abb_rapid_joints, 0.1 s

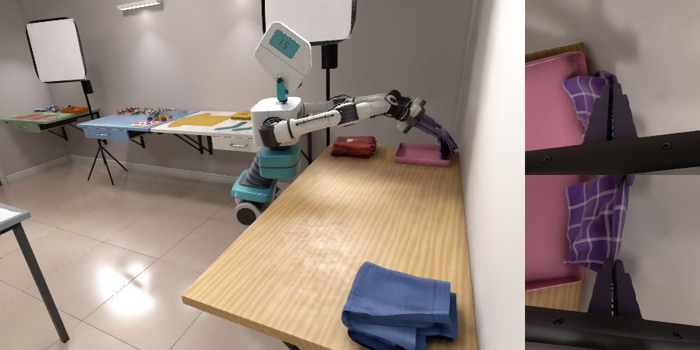R joints 103 -3 -105 54 -124 56 -8, 762 27 921, 85 1 -53, 53 -15 83, 3. L joints 88 27 -75 62 -117 47 113, 797 151 918, 80 -25 -55, 53 -15 83, 3. Torso joints 188. Base. Camera 305 -1523 1369, -22 90 -38, 98 20 -8
T_ROB_R: MoveAbsJ [103.1,-2.7,-105.4,53.8,-124.0,56.5,-8.3], vmax, fine, tool0;
T_ROB_R: g_MoveTo 3.0;
T_ROB_L: MoveAbsJ [87.8,26.8,-75.4,61.5,-116.7,46.9,112.8], vmax, fine, tool0;
T_ROB_L: g_MoveTo 3.2;
Set_torso [188.3];
Set_base [0.0,0.0,0.0];

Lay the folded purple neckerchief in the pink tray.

T_ROB_R: MoveAbsJ [103.9,-1.3,-104.6,58.6,-122.6,59.5,-6.6], vmax, fine, tool0;
T_ROB_R: g_MoveTo 1.6;
T_ROB_L: MoveAbsJ [87.8,30.1,-75.5,67.4,-116.5,50.5,115.0], vmax, fine, tool0;
T_ROB_L: g_MoveTo 3.5;
Set_base [0.0,-0.1,0.0];
